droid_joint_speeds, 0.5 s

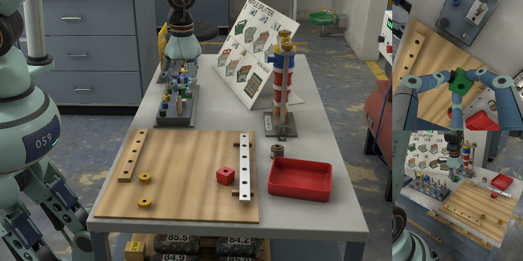R joints -24 22 110 -5 41 9, 405 188 153, 0 0 -100, 94 33 0, 31, tips 0 -22 145, 21 12 146, -22 11 146. Torso joints 270. Base. Camera 861 -841 634, -34 81 -48, 93 37 -3

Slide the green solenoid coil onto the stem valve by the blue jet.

[-0.45, -0.01, 0.03, -0.07, 0.00, 0.52, 0.89, 0.000, 0.000, 0.000, 0.000, 0.000, 0.000, 0.002, 0.002, 0.000, 0.000, 0.000, 0.000, 0.000]
